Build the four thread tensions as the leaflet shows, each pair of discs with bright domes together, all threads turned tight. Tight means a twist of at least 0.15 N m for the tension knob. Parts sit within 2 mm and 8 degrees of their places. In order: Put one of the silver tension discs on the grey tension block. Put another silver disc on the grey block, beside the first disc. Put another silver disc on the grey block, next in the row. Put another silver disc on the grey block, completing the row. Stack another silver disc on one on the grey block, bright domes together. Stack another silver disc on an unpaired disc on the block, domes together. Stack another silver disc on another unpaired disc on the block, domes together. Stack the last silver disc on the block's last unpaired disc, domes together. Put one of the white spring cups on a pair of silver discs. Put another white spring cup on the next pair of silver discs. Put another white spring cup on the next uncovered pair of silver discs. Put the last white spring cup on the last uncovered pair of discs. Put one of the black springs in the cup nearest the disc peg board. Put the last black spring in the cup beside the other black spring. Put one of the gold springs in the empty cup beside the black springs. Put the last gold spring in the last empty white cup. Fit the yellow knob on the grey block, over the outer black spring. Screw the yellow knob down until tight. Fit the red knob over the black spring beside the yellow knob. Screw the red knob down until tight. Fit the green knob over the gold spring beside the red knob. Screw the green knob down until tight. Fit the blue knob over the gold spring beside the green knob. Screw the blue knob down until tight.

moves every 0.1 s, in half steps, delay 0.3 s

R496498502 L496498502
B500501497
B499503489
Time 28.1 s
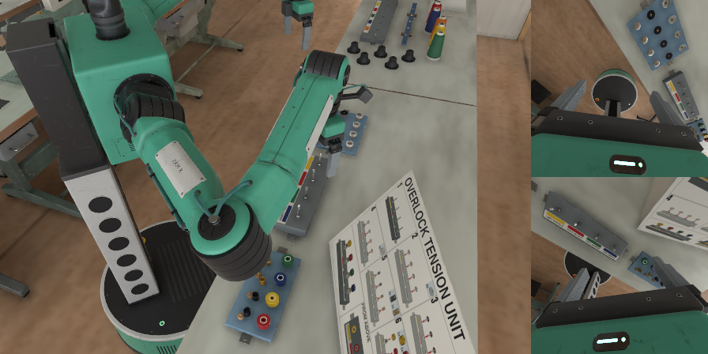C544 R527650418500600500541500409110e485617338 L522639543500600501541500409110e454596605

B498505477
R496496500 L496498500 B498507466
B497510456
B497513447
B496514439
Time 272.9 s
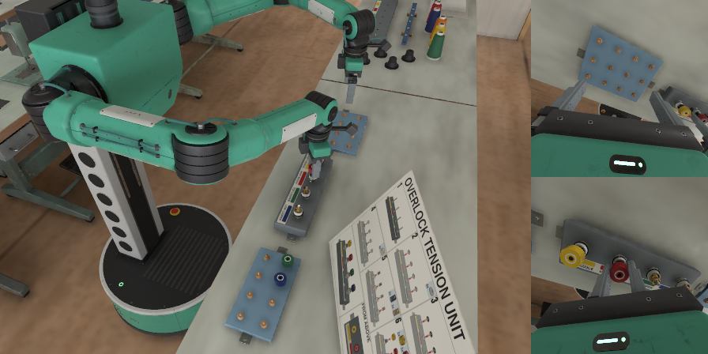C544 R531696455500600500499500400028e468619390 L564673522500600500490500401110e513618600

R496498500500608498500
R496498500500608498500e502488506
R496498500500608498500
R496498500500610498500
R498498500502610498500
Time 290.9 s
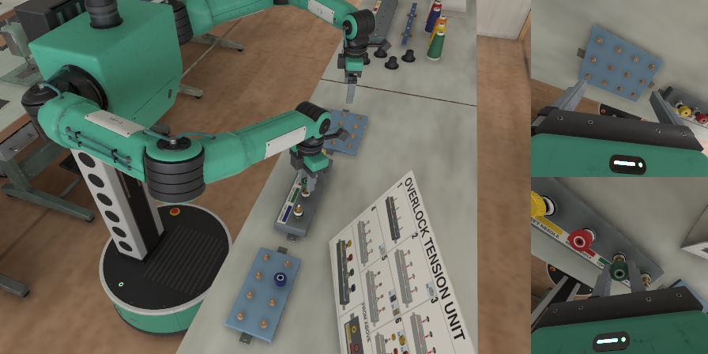C544 R525693438500600500548500412027e459617375 L564672522500600500490500401110e513618600

R498506500
R496502500
hold
hold
R496502500500544500500
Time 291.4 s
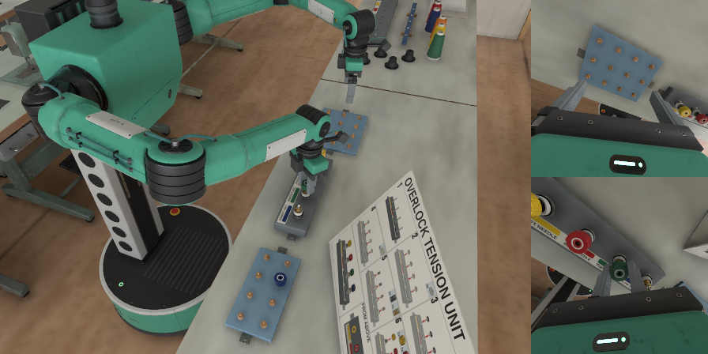C544 R525695438500600500548500412027e459618376 L564672522500600500490500401110e513618600

R496502500500590500500
R496502500500608498500e504492506
R496502500500610498500
R496502498500610498500
R496502498500610500500
R496502498500610498500e504492506
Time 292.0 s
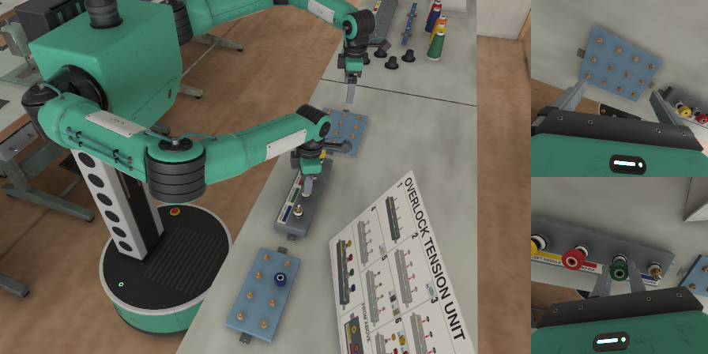C544 R525695438500600500488500401027e459616376 L564673522500600500490500401110e513619600

R496502498500612498500
R496502498500612498500
R496502498500610498500e504492506
R496502498502610498500
R496502500500610498500e503488508
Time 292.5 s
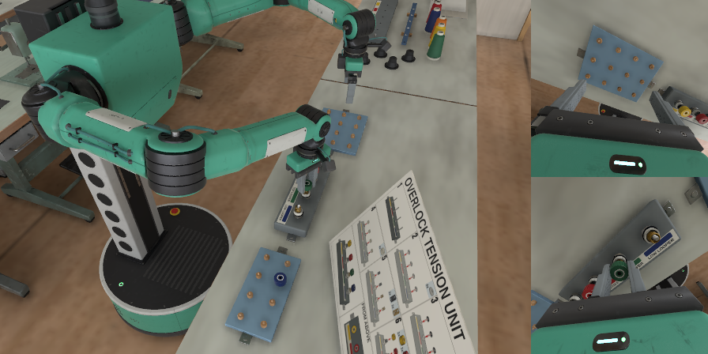C544 R525695439500600500409500459027e459614377 L564673523500600500490500401110e513619600

R496502498500610498500
R496502500500612498500
R496502500500612498500e503488508
R496502500500610498500
R496502500500610498500
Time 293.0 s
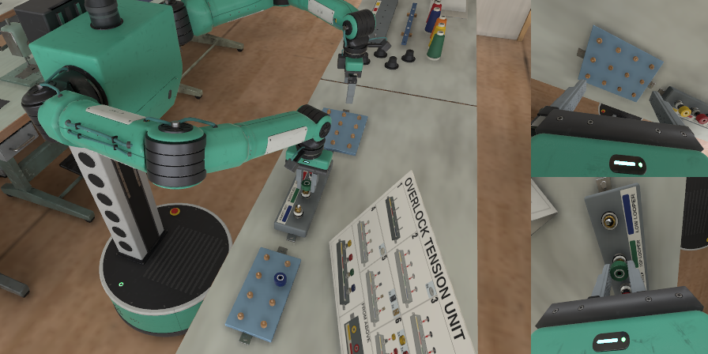C544 R525695438500600500417500556027e460610378 L564673522500600500490500401110e513619600

R496502500500610498500e503484510
R496502500500610498500
R496502500500612500500
R496502500500612500500
R496502500500610498500e505480516
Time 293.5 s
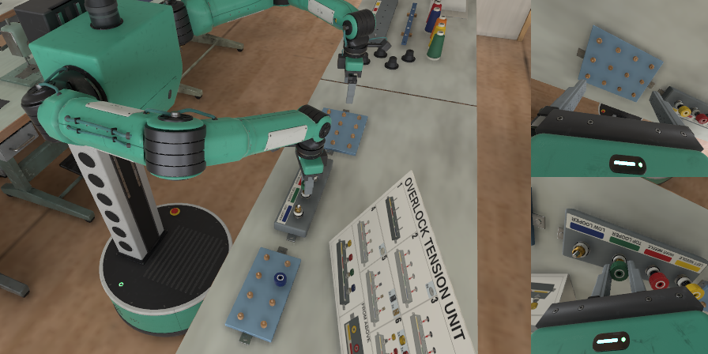C544 R525695438500600500505500600027e460605380 L564672522500600500490500401110e513618600

R496502500500610498500
R496500502500610498500
R496500502500610500500
R496500502502610498500
R496500502502610498500e504476522
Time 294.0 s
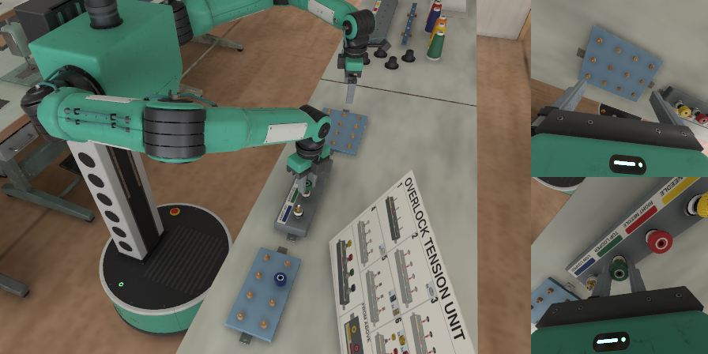C544 R525695438500600500588500548027e460599384 L564673522500600500490500401110e513619600

R498500502500602498510
R498500502500564500508
R498500502502524500500
hold
R496498498500500498500
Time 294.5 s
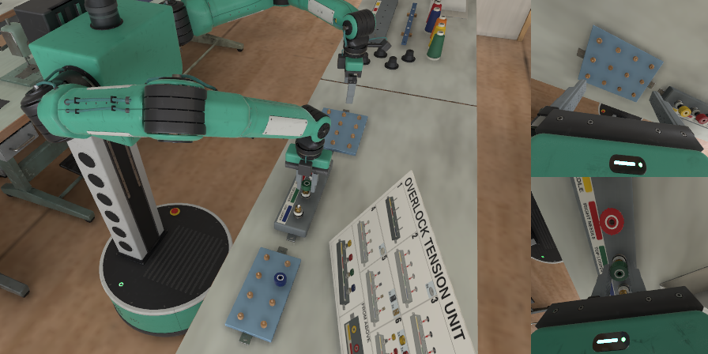C544 R524695438500600500590500456036e461593389 L564672522500600500490500401110e513619600

hold
hold
R498498500500500500500
hold
R498498498500492500500
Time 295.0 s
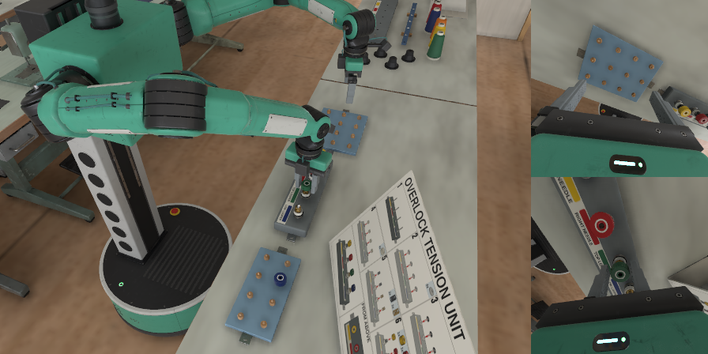C544 R524695438500600500587500451035e461593389 L564672522500600500490500401110e513619600

R496498498500454500500
R496500498500414500500
R496500498500396500500
R498498500500392500500
R498498500498392500500
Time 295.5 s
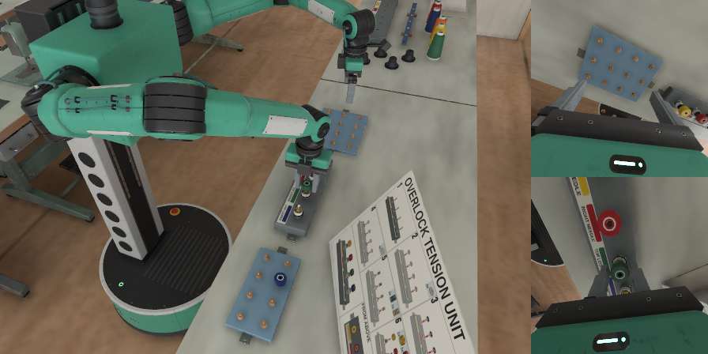C544 R524695438500600500598500483035e460596386 L564672522500600500490500401110e513619600

R498498500500392500500
R496500498500390500500
R496500498500390500500
R496500500500392500500e502520494
R498498500500392500500
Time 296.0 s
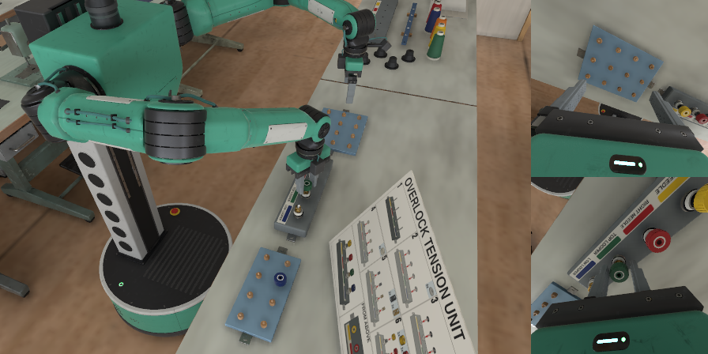C544 R525695438500600500566500575035e460603382 L564672522500600500490500401110e513619600

R498498500500390500500
R498500498498390500500
R498498498500392500500
R496498498500392500500
R496498498500392500500e502514498
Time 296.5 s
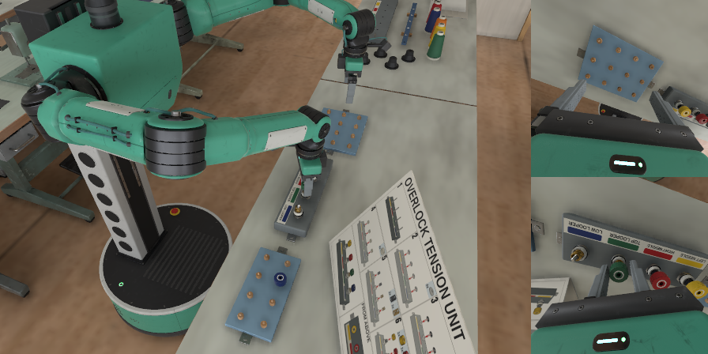C544 R525695439500600500471500596035e460608379 L564673522500600500490500401110e513618600

R496498500500390500500
R498498500500390500500
R498500500500390502500
R498500498500392502500
R498498500500392500500
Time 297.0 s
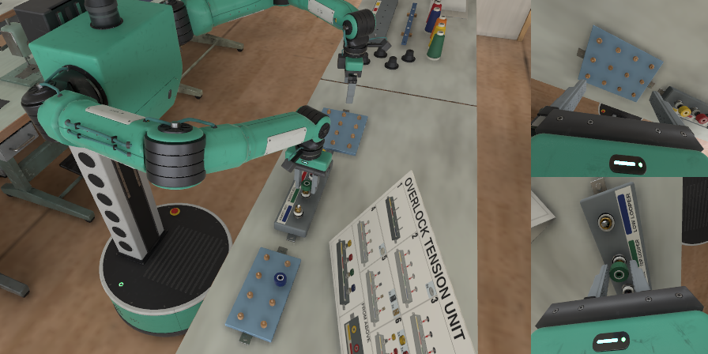C544 R524695439500600500403500525035e459612377 L564672522500600500490500401110e513618600

R496498498500392500500e500512498
R496498498500390500500
R498498498500390500500
R498498500500390500500
R496498500500392500500e504510502
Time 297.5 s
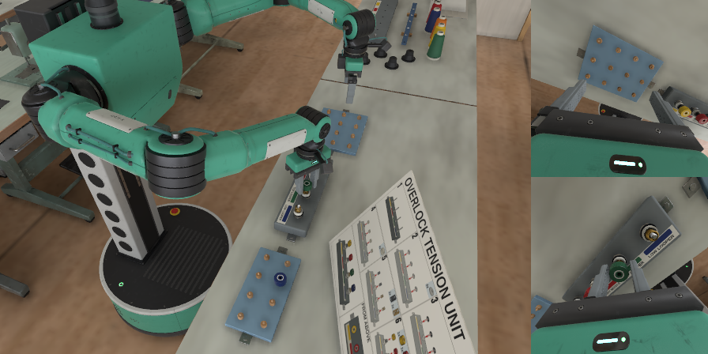C544 R524695438500600500428500431035e459615376 L564673522500600500490500401110e513619600

R496498500500392500500
R498498500498390500500
R498500498498398500500
R498500500500436500500
hold
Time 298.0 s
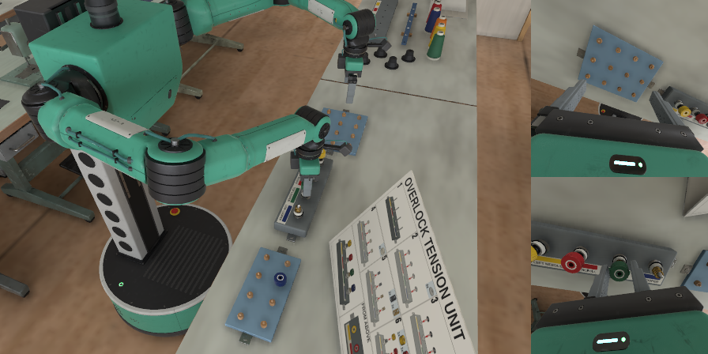C544 R524695438500600500522500402035e459618375 L564672522500600500490500401110e513618600

R496498500
R496498500500500500495
hold
hold
R498498498500500500495
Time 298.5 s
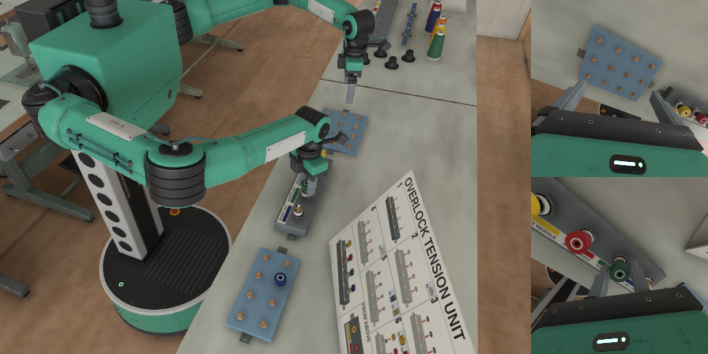C544 R524695438500600500548500413034e459619375 L564672522500600500490500401110e513618600

hold
R496498500500500500495
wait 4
R498498500500546500500e504494506
R498498500500592500500
R498498500500608498500
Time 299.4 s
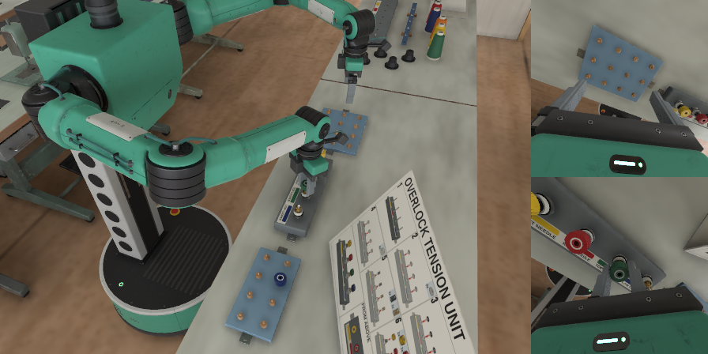C544 R525695438500600500549500413028e459619375 L564673522500600500490500401110e513618600

R498498500500608498500
R498498498500610498500e504490506
R498498498500610498500
R498498498500608498500
R498498498500608498500e502492504
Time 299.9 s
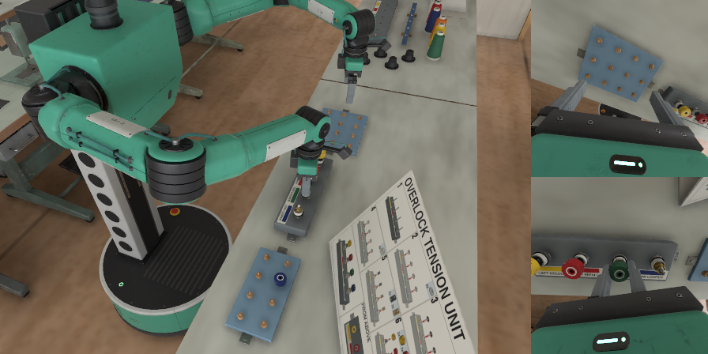C544 R524695439500600500467500406028e459616376 L564672522500600500490500401110e513619600

R496498498500610498500
R496498498500610498500
R496498498500610498500e502486506
R496498498500610498500
R496498498500608498500
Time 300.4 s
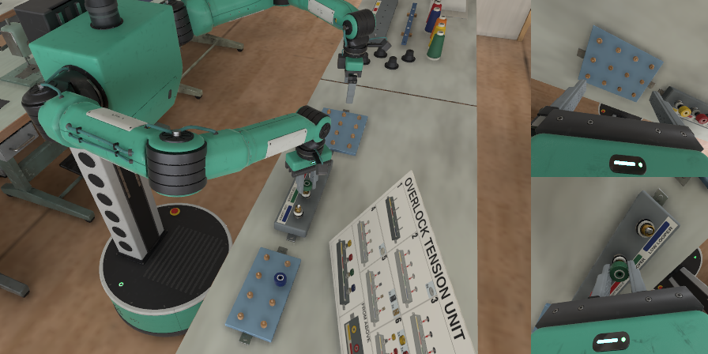C544 R525696439499600500402499479028e459614377 L564673523500600500490500401110e513618600

R496498498500608498500
R496498498500610498500e503486508
R496498498500610498500
R496498498500610498500
R494498500500610500500
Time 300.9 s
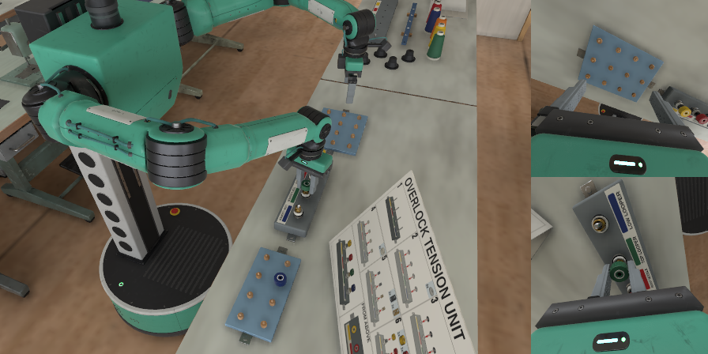C544 R525696439500600500431499572028e460610379 L564673522500600500490500401110e513618600

R494498500500608500500e505480514
R494498500500608500500
R494498500500610500500
R496498500500610500500
R496496502500608500500
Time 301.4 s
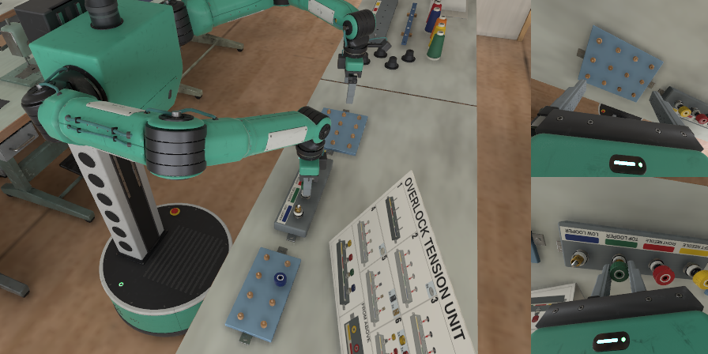C544 R525696438500600500526500597028e460605381 L564673522500600500490500401110e513618600

R496496502500608498500
R496496502500610498500e505478518
R496496502500610498500
R496496502500608498500
R496496502500602498510e504476522
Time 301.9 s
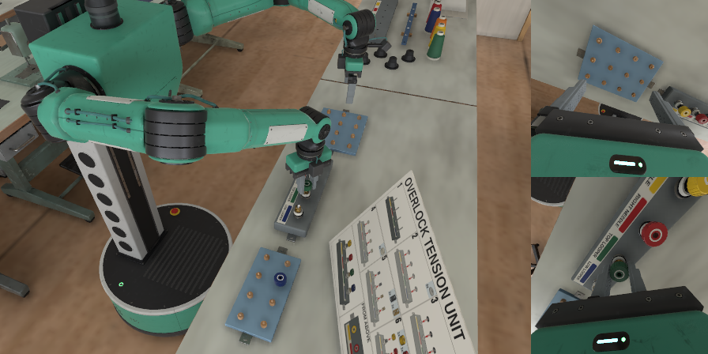C544 R525696438500600500596500528028e460599384 L564673522500600500490500401110e513618600

R498496502500564498508
hold
hold
R496500498502500500500
hold
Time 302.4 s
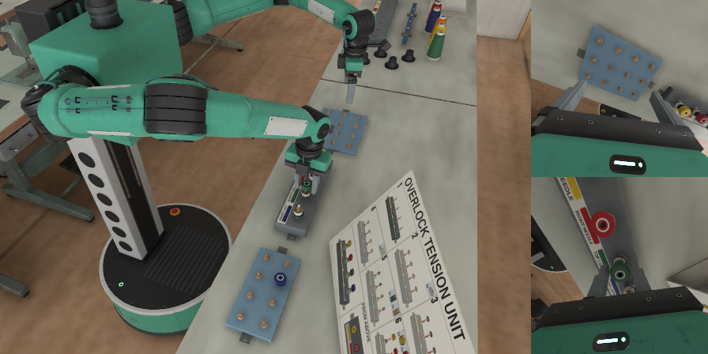C544 R525696439500600500587500451036e461594388 L564672523500600500490500401110e513618600

R498498500500500500500
hold
hold
R496498498500454500500
R496498498500410500500
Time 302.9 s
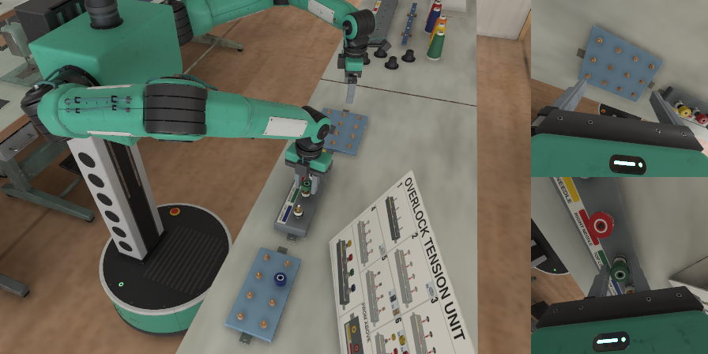C544 R525696439500600500587500451036e461594388 L564672522500600500490500401110e513618600

R496500498500392500500
R496500498500390500500
R498498498500390500500
R498498500498392500500
R498498500500392500500
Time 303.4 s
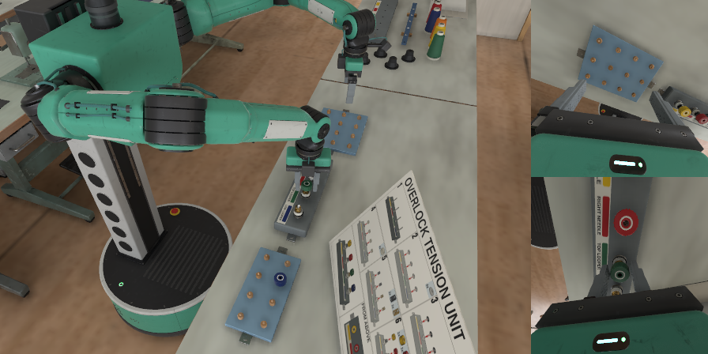C544 R524696438500600500599500512036e460600384 L564672522500600500490500401110e513618600

R496500500500390500500e501520492
R498498498500390500500
R496498500500390500500
R496500500500392500500
R498500498500392500500
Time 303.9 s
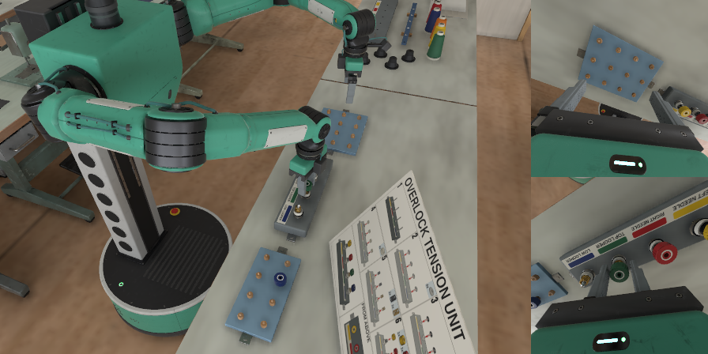C544 R525696438500600500541500591036e460605381 L564672522500600500490500401110e513618600

R498498498500390500500
R498498498500390500500
R496498500500390500500e502510500
R496500500500390500500
R498498500500392500500
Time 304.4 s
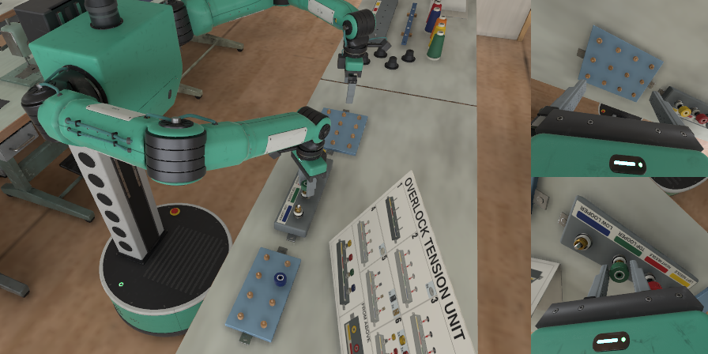C544 R525696438500600500443500582036e459611378 L564673522500600500490500401110e513618600

R498498500500392500500
R498498498500390500500
R496498498500390500500
R496500498498392500500
R498498500498390500500e504512502
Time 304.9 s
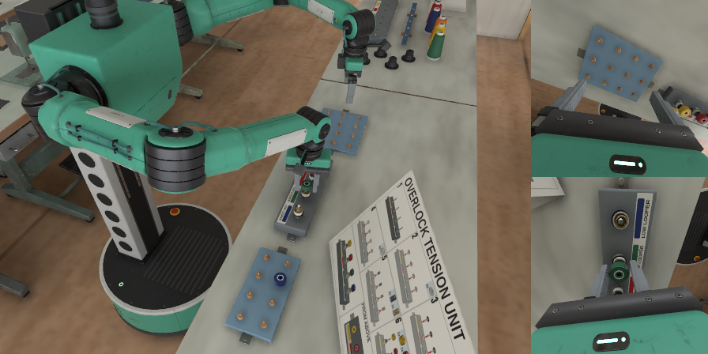C544 R525696438500600500400500494036e459614377 L564672522500600500490500401110e513619600

R498498500500390502500
R496498500500392502500
R496500498500392500500e502512500
R498498498500390500500
R498498500500390500500
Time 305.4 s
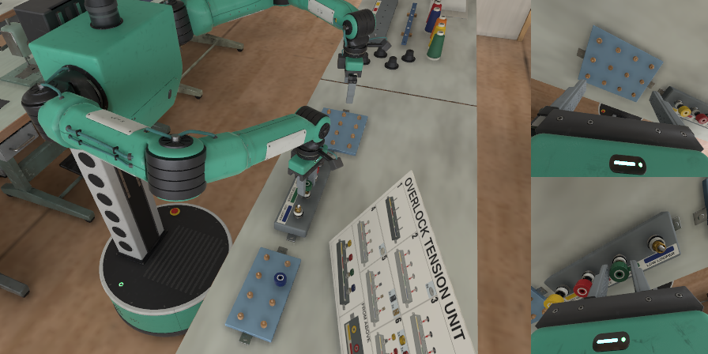C544 R525696438500600500453500412036e459617376 L564672522500600500490500401110e513618600

R498498500500398500500
R496498500500436500500
hold
hold
R498498500500500500495
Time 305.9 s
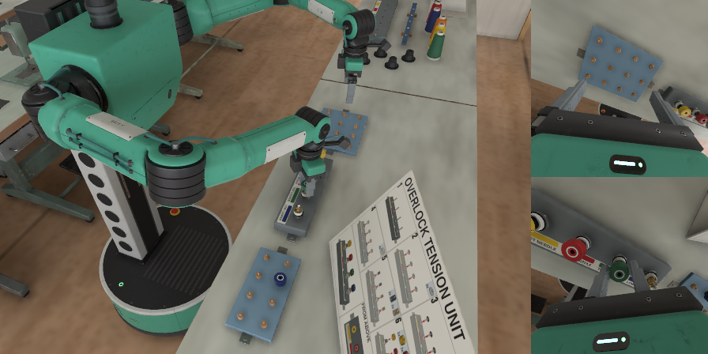C544 R525696438500600500546500411036e459619375 L564673522500600500490500401110e513618600

hold
R498498498500500500495
hold
R496500500500500500495
hold
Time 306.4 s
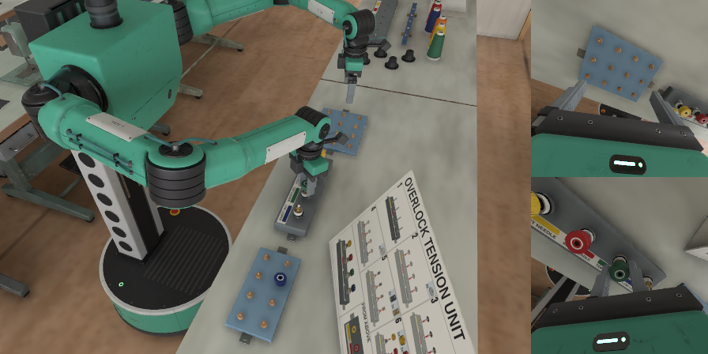C544 R525696438500600500549500413028e459619375 L564673522500600500490500401110e513618600

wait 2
R496500500500546500500e504492506
R496500500500592500500
R496500500500608500500
R496500498500610498500
R496500498500610498500
R496500498500610500500e504492506
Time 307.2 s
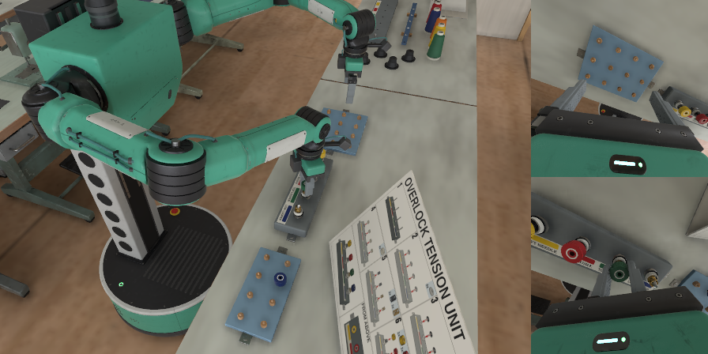C544 R525696438500600500508500400028e459618376 L564673522500600500490500401110e513618600

R496500498500610500500
R496500498500610500500
R496500498500610500500
R496500498500610498500e505490508
R496500498500610498500
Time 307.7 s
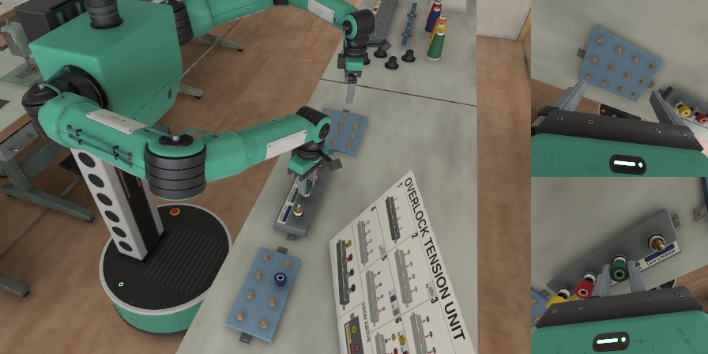C544 R525696439500600500419500441028e459615377 L564673523500600500490500401110e513618600

R496500498500610498500
R496498498500612498500e503488508
R496498498500610498500
R496498498500610498500
R496498498500610498500e503486508
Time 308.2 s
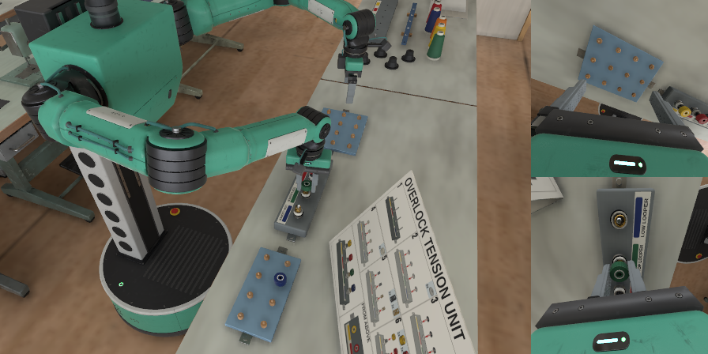C544 R525696439500600500408500538028e460612378 L564673522500600500490500401110e513618600

R496498500500610498500
R496498500500610500500
R496498500500610500500
R496498500500610500500e505482514
R496498500500610498500
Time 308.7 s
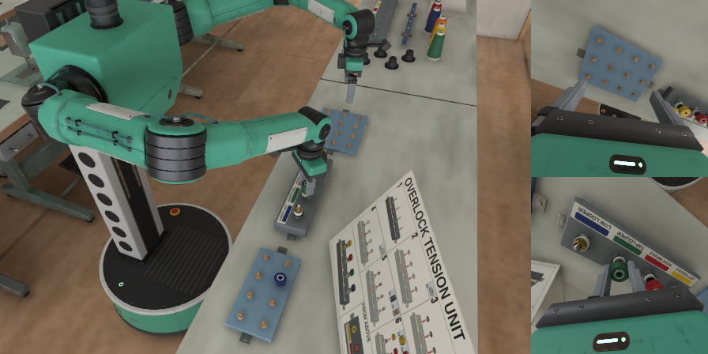C544 R525696438500600500485500599028e460608379 L564672522500600500490500401110e513618600

R496498500500610498500
R496498500500610500500
R496498502500610500500
R496498502500610498500e505478518
R496498502502608498500
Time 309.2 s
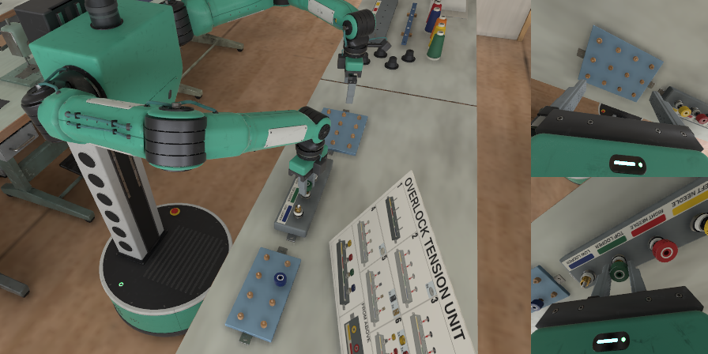C544 R525696438500600500577500564028e460603382 L564673522500600500490500401110e513619600

R496498502502608498500
R496498502500602498510
R498498502500564500508
hold
R498498498502504498500
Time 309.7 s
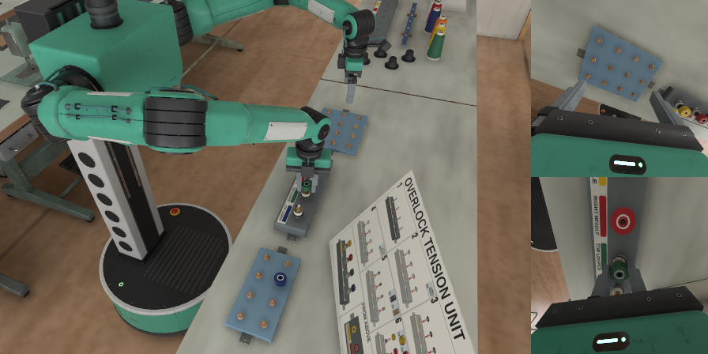C544 R525696438500600500595500468028e461596386 L564672522500600500490500401110e513619600

hold
hold
hold
hold
hold
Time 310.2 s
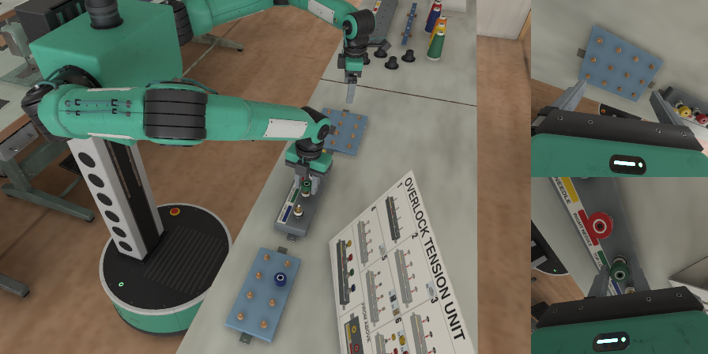C544 R525696438500600500587500450036e461596387 L564672522500600500490500401110e513619600

R496498500498454500500
R496498500498408500500
R498500498500392502500
R498498498500392502500e501526488
R498500498500390500500
R498498500500390500500
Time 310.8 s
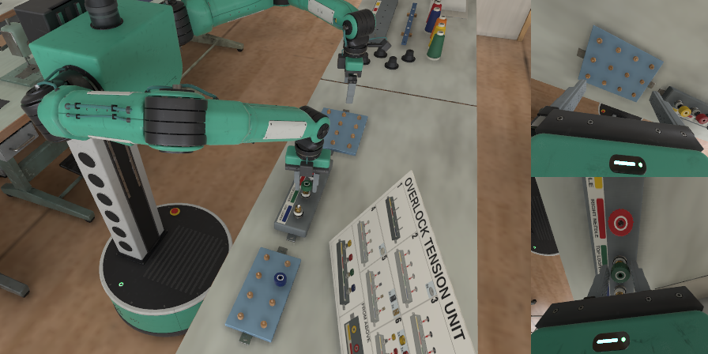C544 R524696438500600500600500502036e461600384 L564672522500600500490500401110e513619600

R496498500500390500500
R496498498500390500500
R496500498500390500500
R498500500500390500500e502518496
R498498500500392500500
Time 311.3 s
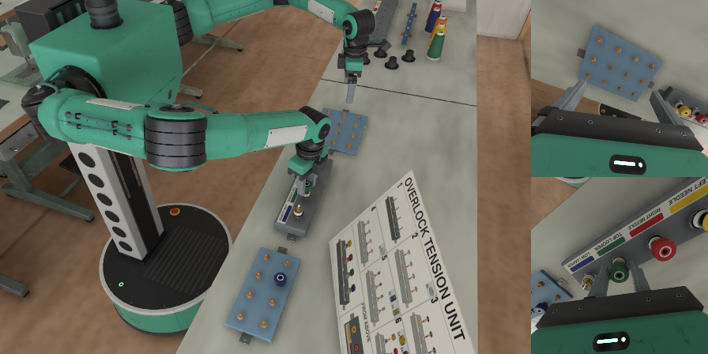C544 R524696438500600500550500587036e460606381 L564672522500600500490500401110e513619600

R498498500500392500500
R496500498500390500500
R496498498500390500500
R496498498500390500500
R498498500500390500500e504516500
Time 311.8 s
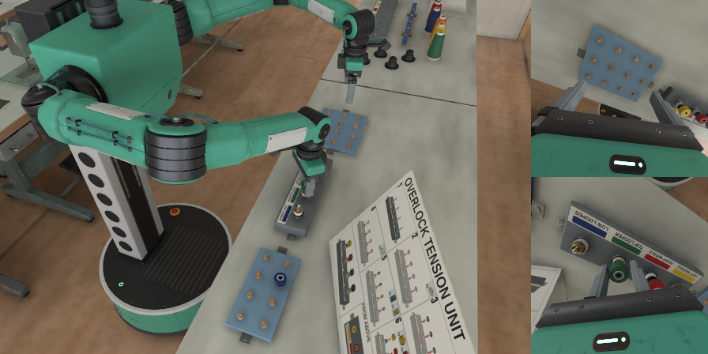C544 R525696439500600500452500588036e460610378 L564673522500600500490500401110e513618600

R498498500500390500500
R498498500500390500500
R496500498500392502500
R496500498500392502500e504512502
R498498498500390500500
